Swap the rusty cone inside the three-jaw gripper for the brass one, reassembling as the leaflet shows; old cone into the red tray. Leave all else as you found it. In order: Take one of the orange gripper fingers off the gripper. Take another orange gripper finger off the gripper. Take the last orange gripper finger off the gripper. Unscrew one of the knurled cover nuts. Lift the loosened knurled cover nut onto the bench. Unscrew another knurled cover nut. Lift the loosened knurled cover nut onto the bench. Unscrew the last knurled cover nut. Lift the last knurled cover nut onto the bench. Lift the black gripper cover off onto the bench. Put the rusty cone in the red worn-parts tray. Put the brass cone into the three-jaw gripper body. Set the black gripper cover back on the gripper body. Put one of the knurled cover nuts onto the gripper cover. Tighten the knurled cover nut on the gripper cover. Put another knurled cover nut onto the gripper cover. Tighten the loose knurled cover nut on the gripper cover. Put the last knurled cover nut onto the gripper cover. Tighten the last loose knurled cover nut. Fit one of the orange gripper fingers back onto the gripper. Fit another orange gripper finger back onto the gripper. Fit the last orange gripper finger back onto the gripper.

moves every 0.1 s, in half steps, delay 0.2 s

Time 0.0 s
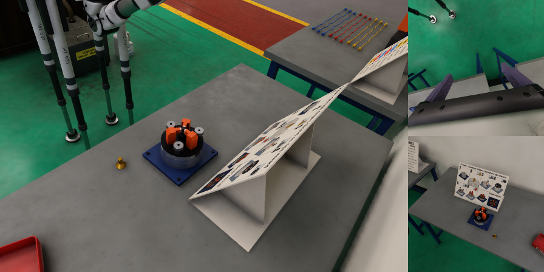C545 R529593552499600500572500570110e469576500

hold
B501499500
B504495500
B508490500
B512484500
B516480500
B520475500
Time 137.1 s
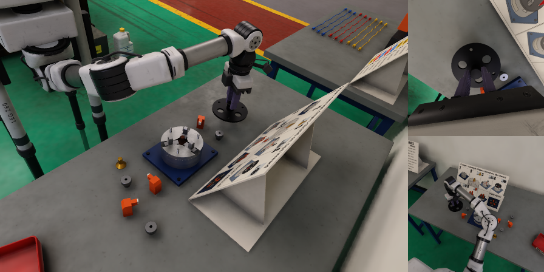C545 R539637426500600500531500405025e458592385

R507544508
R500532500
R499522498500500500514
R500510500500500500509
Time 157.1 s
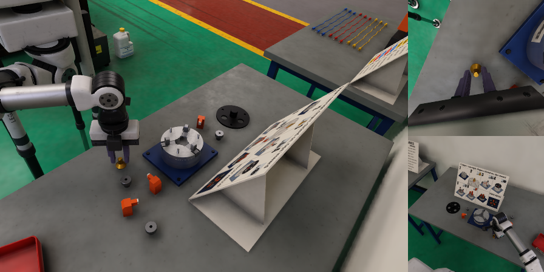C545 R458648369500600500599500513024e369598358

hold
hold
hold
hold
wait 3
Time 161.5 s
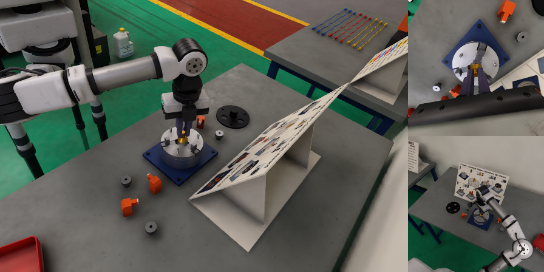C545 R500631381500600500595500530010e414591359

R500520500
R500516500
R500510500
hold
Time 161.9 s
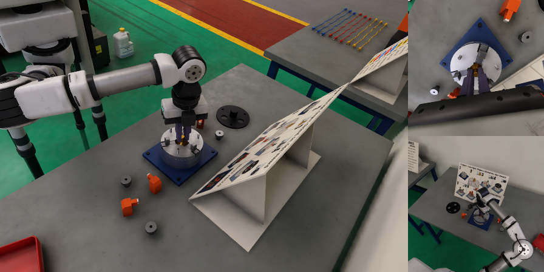C545 R499636381500600500595500530010e414593358

hold
R500506500500500500515
R500506500500500500510
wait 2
R500490500
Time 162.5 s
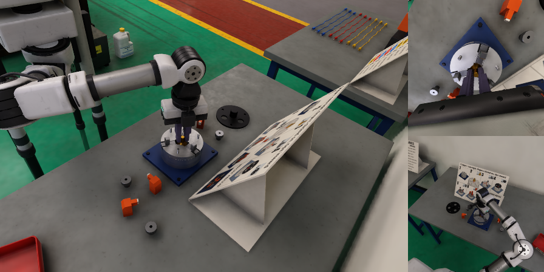C545 R499636381500600500595500530019e414593358

R500476500
R495466497
R484466496
R469476488
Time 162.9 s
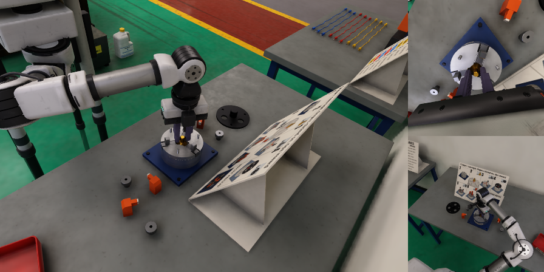C545 R499635381500600500595500530020e414593358

R451488483500498500500
R451508483
R468528489
R491534496
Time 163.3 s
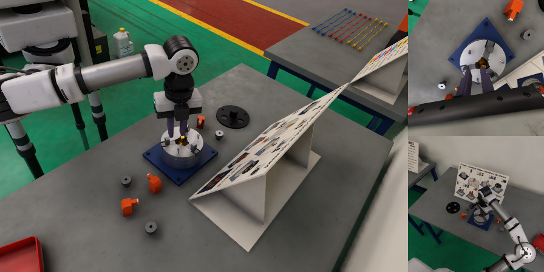C545 R494629379500600500595500531020e408591357

R505526503
R512514507
R516506506
R514502504
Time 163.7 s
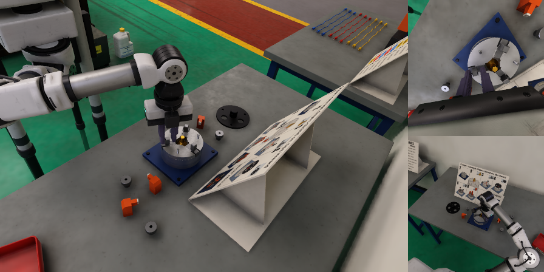C545 R490635378500600500595500531020e404594356

hold
R500492500
R497480497
R499472496500506500500
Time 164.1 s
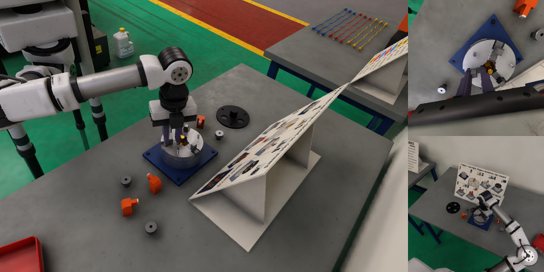C545 R492636379500600500595500531020e407594356

R507470496500518500500
R520478496500538500500
R533488492500562500500e526484511
R542498488502580499500e538498508
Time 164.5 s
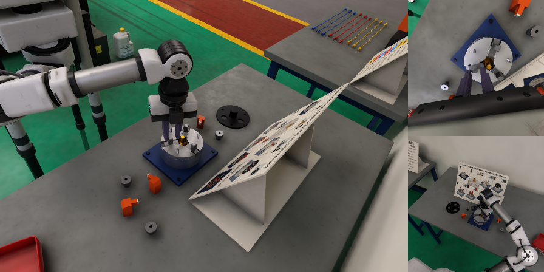C545 R492631378500600500596500528020e407592357

R546500487502586499500e538496510
R544502487500584500500e535492513
R540500488498578499500e538504508
R533510491499562498500e529516500
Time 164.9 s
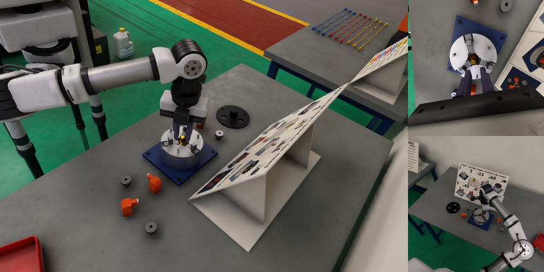C545 R500629376500600501597501475020e414590359

R519526494500540500500
R506532498500520500500
R497528505
R492516509
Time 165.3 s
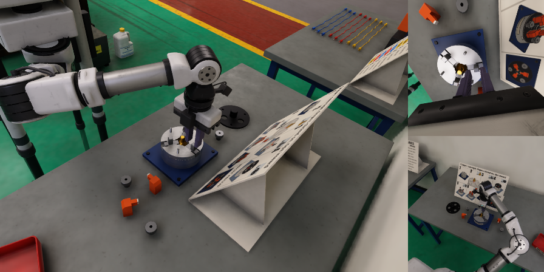C545 R507632374500600500576500435020e420591360

R489508512
R490502509
hold
R500492500
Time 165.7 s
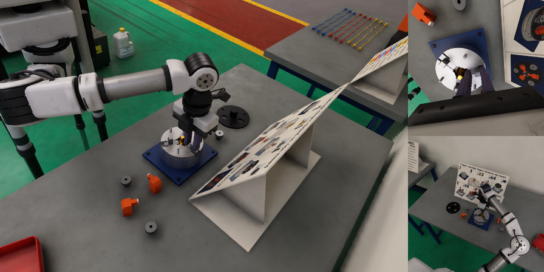C545 R506636376500600500574500433020e419592359

R503478497
R502470501500506500500
R498470509500520500500
R495480520500540500500e498484509
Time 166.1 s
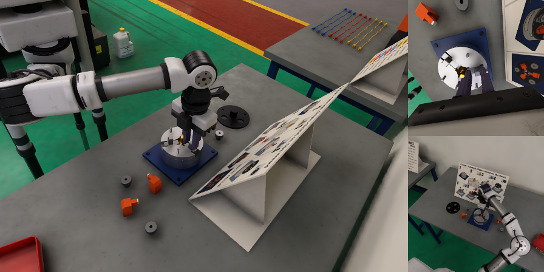C545 R505634376500600500574500433020e418591359

R491490534500564500500e501498502
R489498543500580500500e500502500
R489500547500586500500e501504498
R488500545500584500500e502498501
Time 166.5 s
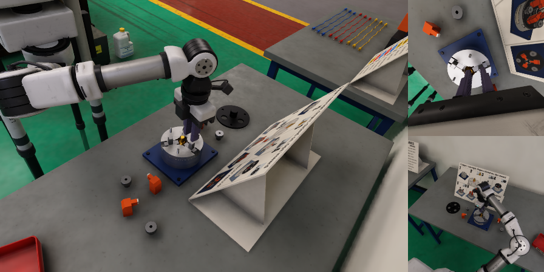C545 R505629380500600500554500416020e418589361

R489500543502580499500e506506498
R492510531502564499500e503508497
R495528520500538500500e500512494
R497534505500516500500
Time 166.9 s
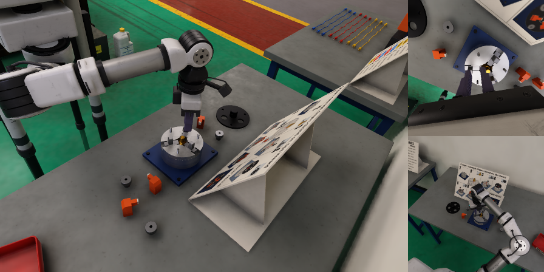C545 R502629389500600500497500400020e419589361

R498526492
R498514486
R497506484
R496502487
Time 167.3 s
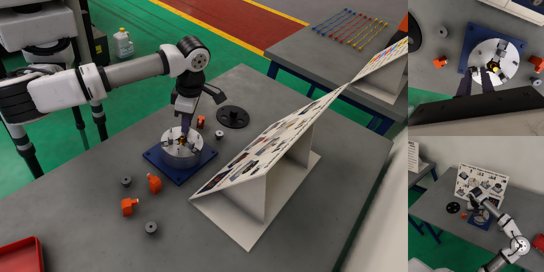C545 R502635391500600500479500402020e419592359

hold
hold
hold
hold
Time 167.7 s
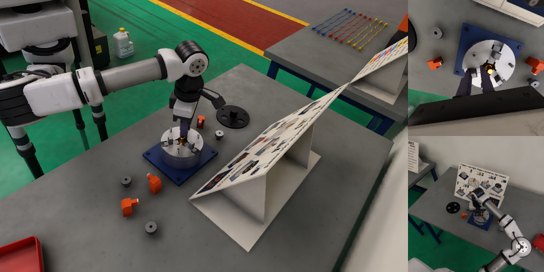C545 R501636389500600500480500402020e417592359

R501492502
R501484504
R501470504
R501460502500500500514
R499462498
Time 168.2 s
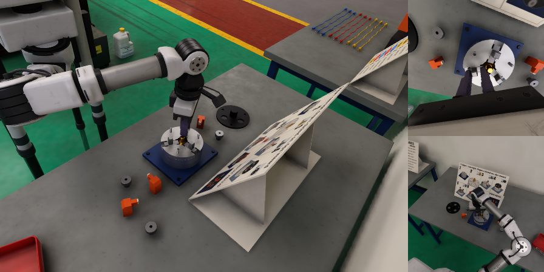C545 R501634389500600500480500402020e417592359

R501472496
R501486498
R500494500
hold
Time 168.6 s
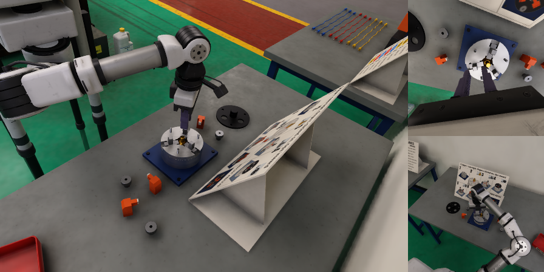C545 R501627389500600500480500402033e418589361

R499500498
hold
hold
hold
R509502510500498500500
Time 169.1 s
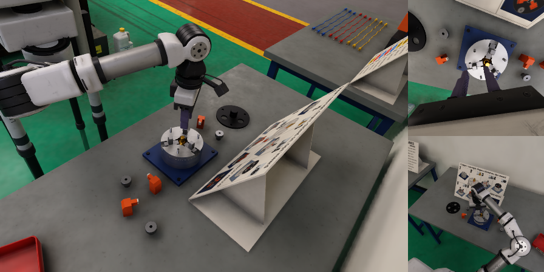C545 R501626389500600500480500402034e418588361

R521506523500492500500
R541512542500484500500
R558518558500478500500
R572522571500476500500
R578522575500474500500
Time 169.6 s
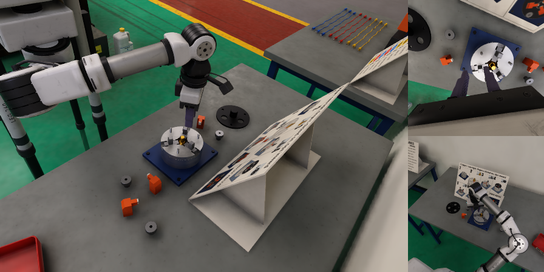C545 R504627392500600500483500401034e423589362

R578522577499472498500
R578522577499472498500
R578524577499472498500
R577524578500472500500
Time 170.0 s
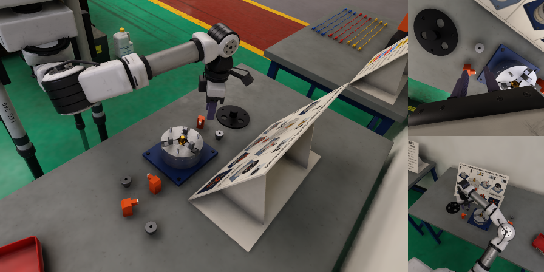C545 R519631406499600501501501400034e441591370

R571522571500474500500
R561520559499478498500
R543522540499486498500
R526524524501492498500
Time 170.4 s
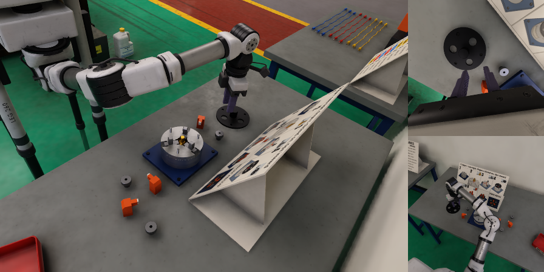C545 R537637424499600500524500403034e458595383

R511518509
hold
hold
R500500500
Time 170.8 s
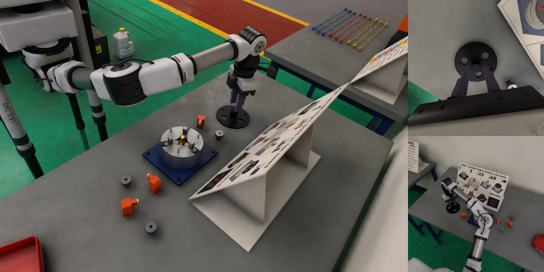C545 R543641430500600500531500405034e464598389

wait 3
R500514500500498500500
R500526500
R500532500
R500526500
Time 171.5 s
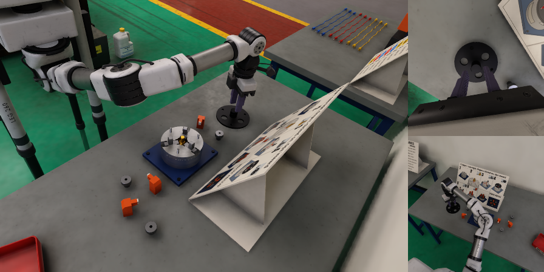C545 R543642430500600500531500405034e464598388

R500516500
hold
hold
R500500500500500500479
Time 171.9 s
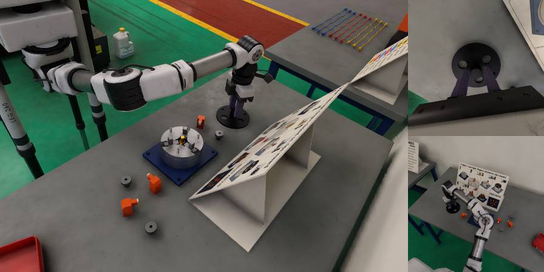C545 R543647430500600500531500405034e464601387

hold
hold
hold
hold
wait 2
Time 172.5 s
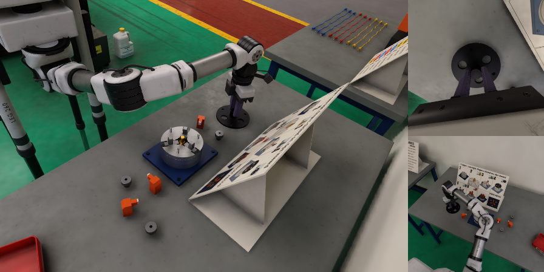C545 R543648430500600500531500405025e464601387

hold
R500490500
R500480500
R500472500
R500472500
R500480500
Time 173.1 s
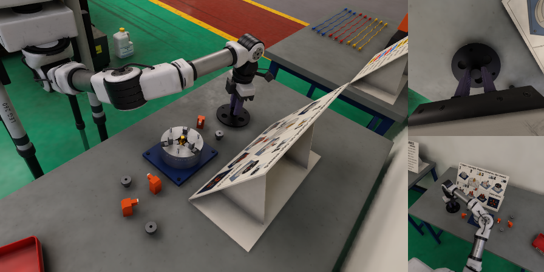C545 R543645430500600500531500405025e464600387

hold
hold
hold
R494486495
R485472485
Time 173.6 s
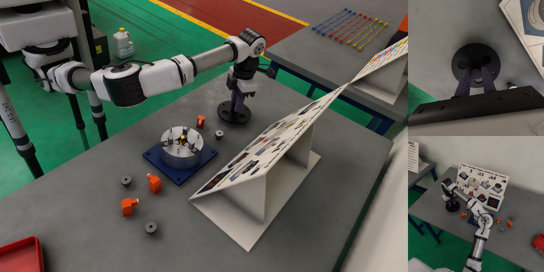C545 R543642430500600500531500405025e464598388

R467460464
R450456442
R435456425
R429460419
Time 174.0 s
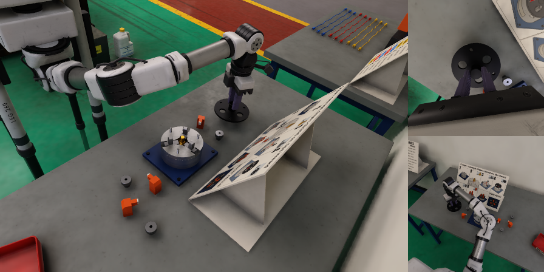C545 R538637425501600500531500405025e461596386

R426460417
R426460417
R426460417
R426462417
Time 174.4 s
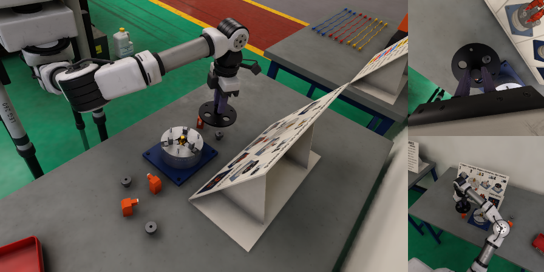C545 R524628408501600501531500405025e446591373

R426462417499500502500
R429466421e428500469
R438482430
R451504445
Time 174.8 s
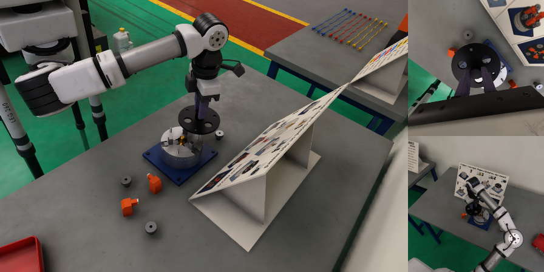C545 R508620391500600500531500405025e429589365

R469522465
R485530484
R496522495
R499510498
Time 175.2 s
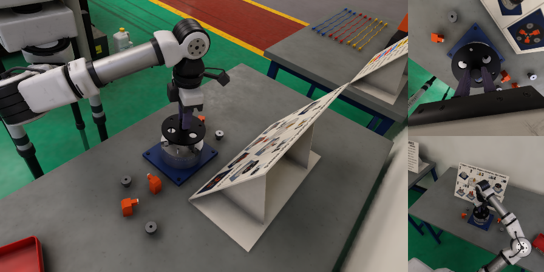C545 R500622382500600500531500405025e417591359

hold
hold
hold
hold
hold
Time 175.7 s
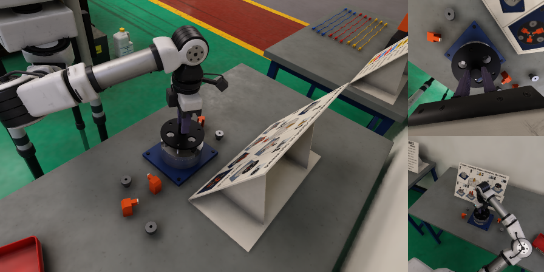C545 R499624381500600500531500405025e417593358

R501506502
R501512504
R501518502
R500518500
R500520500
R500520500
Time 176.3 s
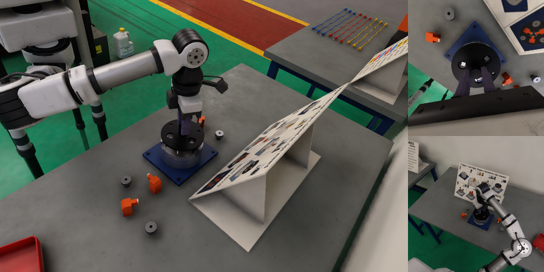C545 R500627382500600500531500405025e417594358

R500520500
R500516500
hold
R500502500
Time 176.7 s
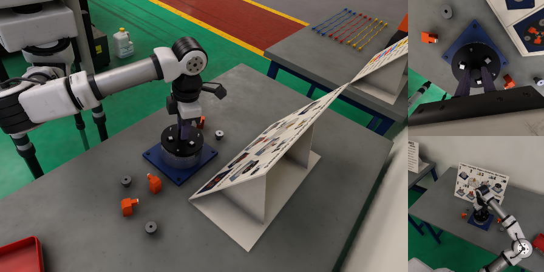C545 R500631382500600500531500405025e416596357

hold
hold
R500504500500500500515
R500504500500500500509
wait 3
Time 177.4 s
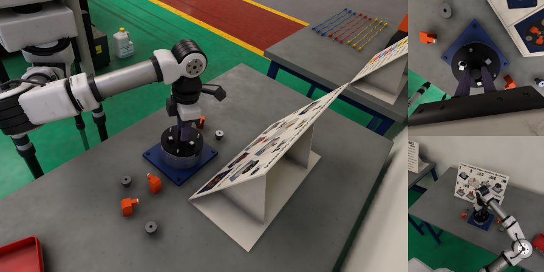C545 R499632382500600500531500405026e416596357

hold
R500492500
R500478500
R502466501500498500500
R502460501500496500500
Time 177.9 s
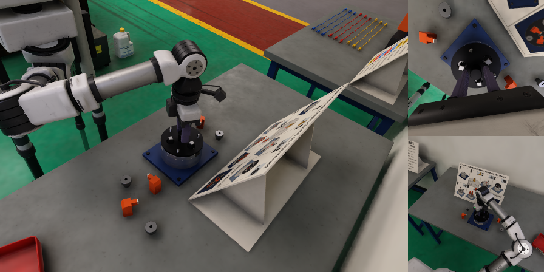C545 R499632382500600500531500405034e416596357

R510470505500488500505
R521490515500470500500
R539510526500450500500
R552524535500432500500
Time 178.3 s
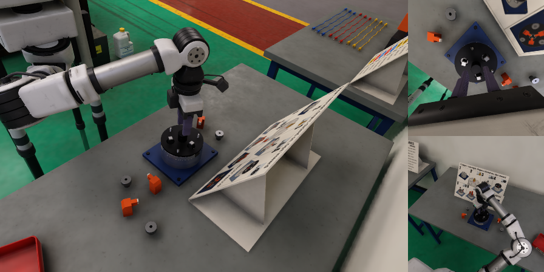C545 R500625382500600500535500406034e418593358

R560530541500422500500
R560532543500418500500
R562532542499416498500e559512525
R562532542499416498500e556502530
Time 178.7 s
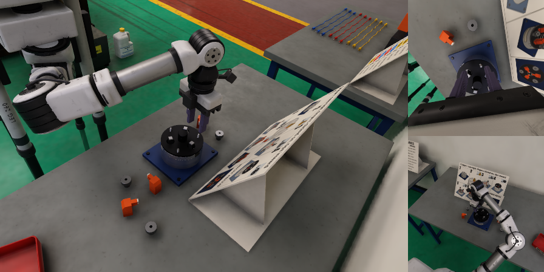C545 R510629389500600501572501431039e429598361

R559530539498420499500
R554532536500428500500
R541534528500444500500
R523534516499468498500
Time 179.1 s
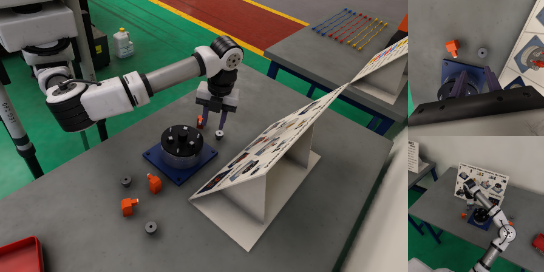C545 R521634396500600500597500476039e441600366

R509526508499486498500
R502514501
hold
hold
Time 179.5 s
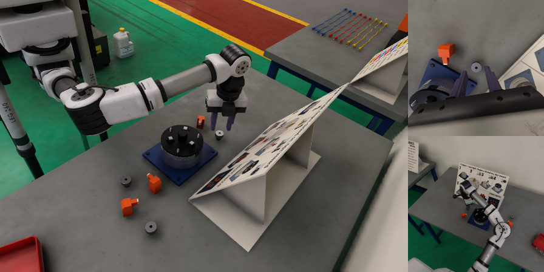C545 R529642401500600500599500510039e447604369

hold
R500500500
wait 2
R500510500
R500518500
R500530500
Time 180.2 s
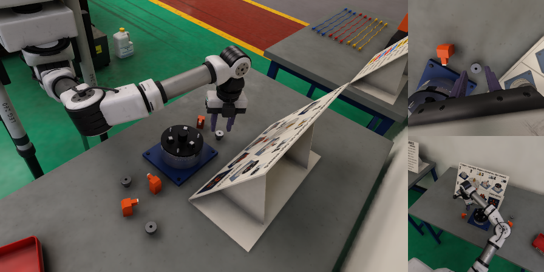C545 R529642401500600500599500510039e447605369

R500534500
R500530500
R500522500
hold
